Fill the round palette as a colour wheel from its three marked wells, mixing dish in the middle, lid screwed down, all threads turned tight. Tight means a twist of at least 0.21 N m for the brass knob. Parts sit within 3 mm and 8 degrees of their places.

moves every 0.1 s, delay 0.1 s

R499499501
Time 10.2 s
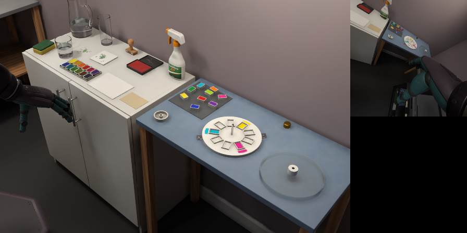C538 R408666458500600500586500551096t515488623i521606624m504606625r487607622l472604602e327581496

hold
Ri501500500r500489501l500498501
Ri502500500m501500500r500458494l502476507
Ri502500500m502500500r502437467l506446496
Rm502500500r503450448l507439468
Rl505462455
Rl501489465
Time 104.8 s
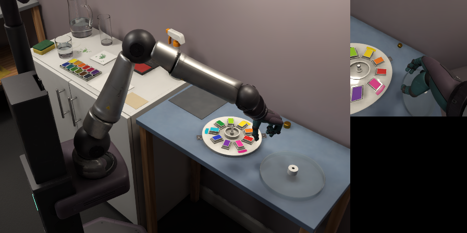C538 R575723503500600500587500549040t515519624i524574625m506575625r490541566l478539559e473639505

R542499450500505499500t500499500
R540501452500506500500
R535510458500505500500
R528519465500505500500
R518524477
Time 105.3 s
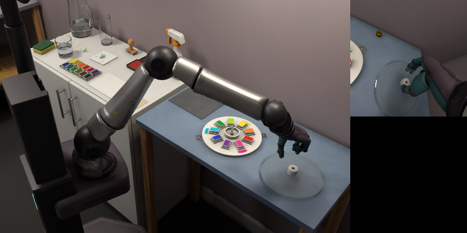C538 R591726484499600500591501542043t515518624i524576625m506576625r490540566l478539560e489649498

R509522488
R503515496500501499500
hold
hold
hold
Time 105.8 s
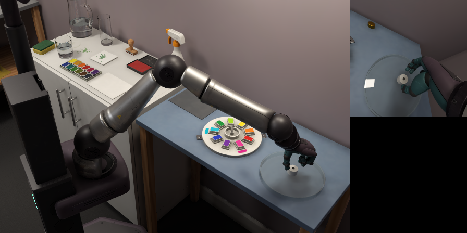C538 R594732481500600500592500540043t515518624i524576625m506576625r490540566l478539560e492652496

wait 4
R499499501
hold
hold
hold
R498504500
R498510500
R498515500e505505502
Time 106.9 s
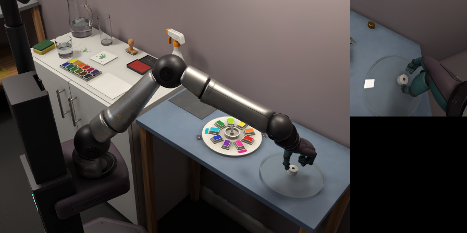C538 R594733481500600500592500540043t515518624i524576625m506576625r490540566l478539560e492652496

R499516500e505506502
R499512500e504505502
R499507500t500506500i500495500m500494500
R499503500t500503500i500499500m500499500l501500499
Rt501511498i500496499m500496499r500500498l501500498
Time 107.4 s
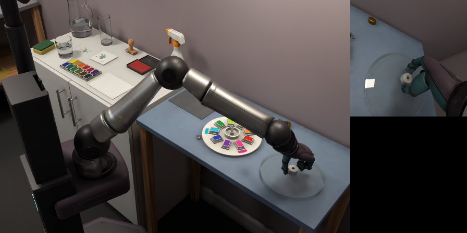C538 R594738481500600500592500540037t515521624i524573625m506573625r490540566l478539560e494654497

Rt500504500i500496500m500495500r500500499l501500500
Rm500496500
Rt499496501i500497501m500496501r500500501l500500501
Ri500496500m500501500
Ri500496500m500501500
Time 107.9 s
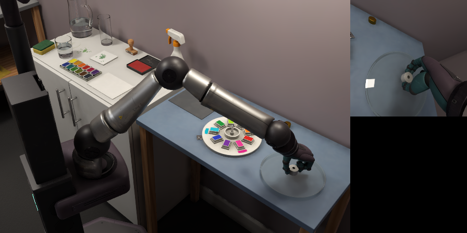C538 R594739481500600500592500540030t515524624i524569625m506568625r490540566l479539560e494654497

R499498500t501511498i500497499m500496498r500500499l500500499
R499491500t502521495i499493498m500490497r500500497l500500497
R499481500t502523493i499492497m500490496l501500497
R498464501t501516496m500493498r500500497
R495453504i499491498m500492498r500500497l501501497
